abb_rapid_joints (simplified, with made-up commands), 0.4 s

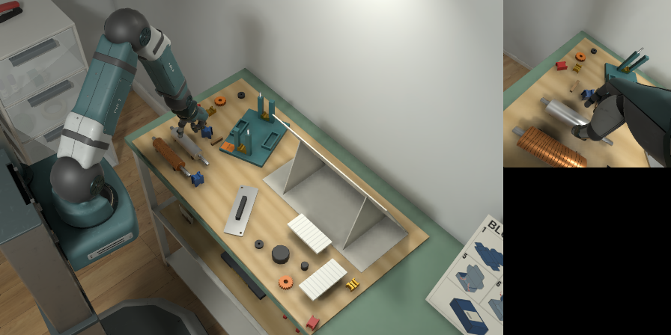R joints -31 46 117 -5 31, 453 268 83, -32 17 -93, 95 8 -31, 28, tips 15 17 124, 15 77 126, 6 43 74. Torso joints 806. Base. Camera -35 -896 1467, 32 53 -78, 84 -55 -2
MoveAbsJ [-30.6,46.1,117.0,-4.6,30.9], v10, fine, tool0;
g_MoveTo 28.1;
Set_thumb [14.9,16.8,124.3];
Set_index [15.4,76.7,125.6];
Set_middle [6.5,43.1,73.6];
Set_torso [806.2];
Set_base [0.0,0.0,0.0];

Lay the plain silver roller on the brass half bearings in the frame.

MoveAbsJ [-31.4,52.2,115.1,-8.6,30.8], v100, fine, tool0;
g_MoveTo 28.2;
Set_thumb [15.0,16.6,124.3];
Set_index [15.4,76.8,125.6];
Set_middle [6.5,43.1,73.8];
